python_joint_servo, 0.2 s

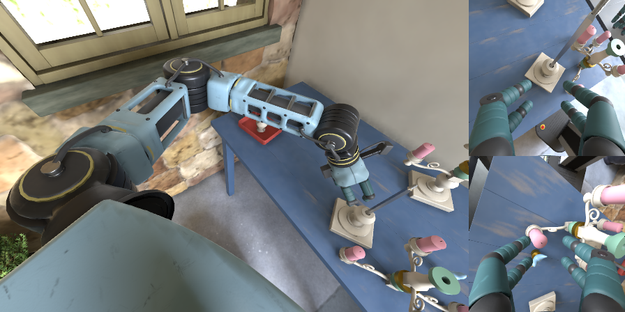R joints 91 85 -105 91 112 -78 -98, 411 -426 934, -6 36 -93, -15 92 36, 47, tips 19 -32 131, 19 31 131, -19 31 131, -19 -31 131. L joints 85 27 -91 107 -103 57 -54, 456 -65 994, 20 -49 -85, -74 -65 20, 46, tips 18 32 131, 19 -31 131, -19 -31 131, -19 31 131. Torso joints 730. Base. Camera 111 43 1421, 46 36 -81, 61 -79 0
right.servo_j([1.591, 1.476, -1.828, 1.580, 1.950, -1.366, -1.713])
right.gripper.move(0.047)
right.move_thumb(0.019, -0.032, 0.131)
right.move_index(0.019, 0.031, 0.131)
right.move_middle(-0.019, 0.031, 0.131)
right.move_ring(-0.019, -0.031, 0.131)
left.servo_j([1.483, 0.479, -1.591, 1.862, -1.791, 0.989, -0.941])
left.gripper.move(0.046)
left.move_thumb(0.018, 0.032, 0.131)
left.move_index(0.019, -0.031, 0.131)
left.move_middle(-0.019, -0.031, 0.131)
left.move_ring(-0.019, 0.031, 0.131)
torso.move(0.730)
base.move(0.000, 0.000, 0.000)

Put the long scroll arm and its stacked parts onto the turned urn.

left.servo_j([1.491, 0.303, -1.601, 1.792, -1.792, 1.135, -0.511])
left.gripper.move(0.047)
left.move_index(0.019, -0.031, 0.132)
left.move_ring(-0.019, 0.031, 0.132)
